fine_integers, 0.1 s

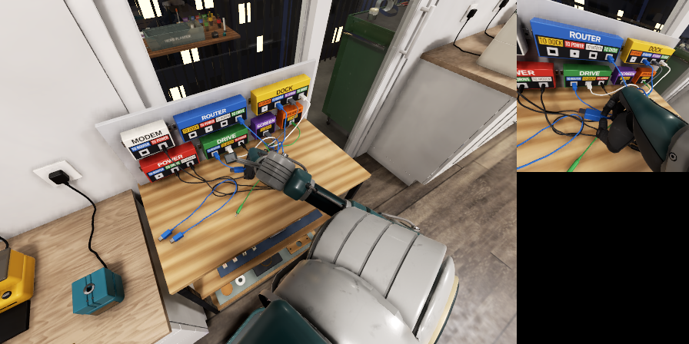R 430 -334 137, 36 18 -92, 64 -76 10, 0, tips 17 39 105, 19 54 108, 6 45 63, -10 43 56, -22 42 50. Base. Head -46 52. Camera 103 -59 672, 43 -44 -79, -72 -70 0
42957,-33427,13685,-28441,-10614,-6295,0,1689,3861,10529,1886,5366,10776,650,4489,6280,-998,4324,5567,-2202,4154,5042,0,0,0,-7998,9003

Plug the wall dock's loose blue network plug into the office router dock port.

44029,-32694,14464,-29557,-8406,-6449,0,1807,4462,10252,2001,4736,10404,650,4412,6341,-995,4267,5584,-2171,4155,5031,3,-7,-2,-7996,9004
